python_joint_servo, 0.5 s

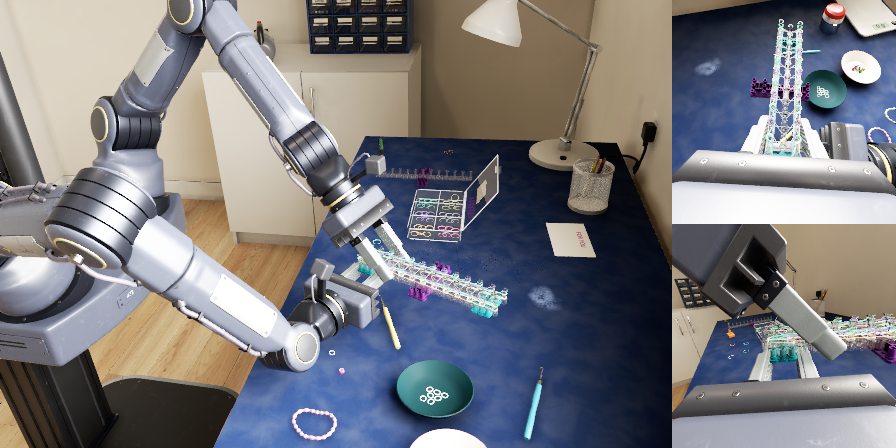R joints 14 67 8 84 89 61 22, 606 -14 105, 39 92 1, 92 -39 0, 27. L joints -29 53 -10 85 134 -11 39, 641 -41 129, 61 -27 -74, -40 -92 0, 41. Torso joints 457. Camera 762 -805 662, -23 83 -50, 97 23 -6
right.servo_j([0.248, 1.167, 0.146, 1.474, 1.553, 1.065, 0.388])
right.gripper.move(0.027)
left.servo_j([-0.508, 0.928, -0.172, 1.485, 2.331, -0.187, 0.672])
left.gripper.move(0.041)
torso.move(0.457)

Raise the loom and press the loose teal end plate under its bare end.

right.servo_j([0.246, 1.154, 0.146, 1.484, 1.553, 1.060, 0.391])
right.gripper.move(0.000)
left.servo_j([-0.511, 0.927, -0.173, 1.485, 2.331, -0.188, 0.674])
left.gripper.move(0.031)
